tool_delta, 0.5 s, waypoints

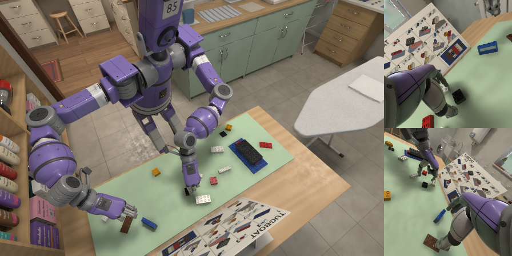R -281 725 188, 1 100 0, 98 -1 -21, 78, tips 15 0 124, 23 93 125, 6 94 125, -10 40 66. L -36 798 311, 0 100 0, -24 0 97, 37, tips 15 -11 124, 15 -83 125, 6 -44 74, -10 -40 66. Base. Camera 1729, -3 79 62, 100 3 0

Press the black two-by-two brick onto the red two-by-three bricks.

R498498503501500500501t500500500i501500500r500500500 L503495502501500499499t500499499i500500499m500500500r500499500 B500500500
